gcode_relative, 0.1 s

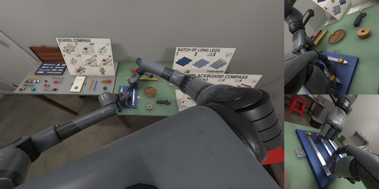R 542 -135 21, -2 14 -99, -14 98 14, 0, tips 35 77 94, 30 110 121, 6 40 65, -13 38 59. L 433 -33 24, -1 1 -100, -50 87 1, 9, tips 17 -29 108, 26 -64 109, 6 -44 75, -13 -40 66. Base. Head -24 61. Camera 109 -25 696, 44 -19 -88, -40 -92 0

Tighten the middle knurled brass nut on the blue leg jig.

T2 G91 G1 X0.2 Y0.8 Z0.0 A-0.2 B0.3 C3.2 S8.7
